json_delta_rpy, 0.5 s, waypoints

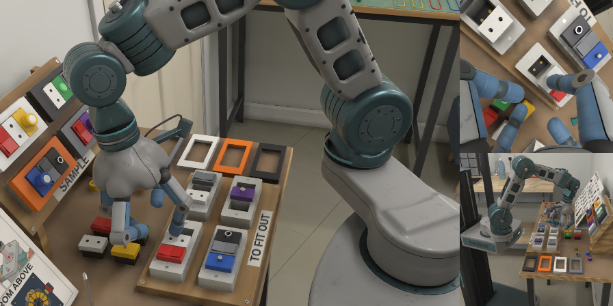R 419 168 918, -21 -7 -98, -30 95 0, 48, tips 0 -33 129, 33 0 158, 0 34 127, -33 0 158. Base. Camera 37 584 1453, 41 -70 -58, -86 -51 0

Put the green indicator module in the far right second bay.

{"arm": {"position": {"x": 10.7, "y": -16.0, "z": -4.7}, "rotation": {"roll": -2.1, "pitch": 7.0, "yaw": 0.0}, "thumb": {"thumb_x": 0.0, "thumb_y": -0.1, "thumb_z": 0.1}, "index": {"index_x": 0.3, "index_y": 0.0, "index_z": 0.2}, "middle": {"middle_x": 0.0, "middle_y": -0.6, "middle_z": 0.2}, "ring": {"ring_x": 0.0, "ring_y": 0.0, "ring_z": -0.1}}, "base": {"forward": -0.1, "left": 0.0, "turn_left": 0.0}}
